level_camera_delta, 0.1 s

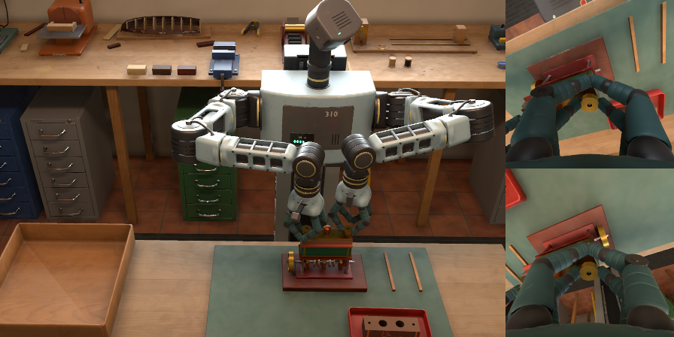R 127 990 1094, 0 100 0, -93 0 37, 0, tips 18 -7 127, 19 4 126, -19 16 130, -19 -19 130. L 246 989 1126, 0 100 -1, 93 0 -37, 0, tips 19 6 126, 19 -3 125, -19 -17 130, -19 17 130. Base. Camera 2026, 0 59 81, 100 0 0

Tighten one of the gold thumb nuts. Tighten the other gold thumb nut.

R492499507500568500500t500497502i500502501m500491497r500510497 L508500493500567500500t500495497i500510493m500529486r500471486 B500500500
